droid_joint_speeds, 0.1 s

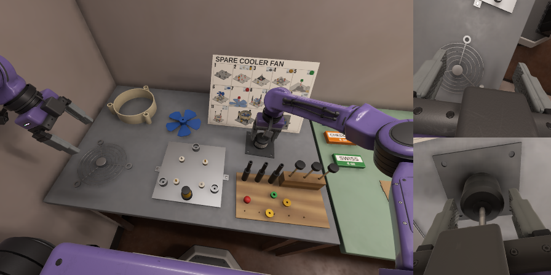R joints 94 21 58 65 -50 -77 60, 607 -160 53, 0 0 -100, 0 -100 0, 72. L joints 151 104 49 116 -27 -127 -12, 382 396 273, 6 -37 -93, -99 -17 1, 94. Torso joints 775. Base. Head 8 54. Camera 123 10 681, 58 8 -81, 13 -99 0

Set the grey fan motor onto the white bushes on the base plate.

[-0.01, 0.00, -0.01, 0.00, -0.01, 0.02, -0.01, 0.24, 0.00, 0.01, 0.00, 0.00, 0.00, -0.01, 0.00, 0.00, 0.000, 0.000, 0.000, 0.00, 0.00, 0.00]
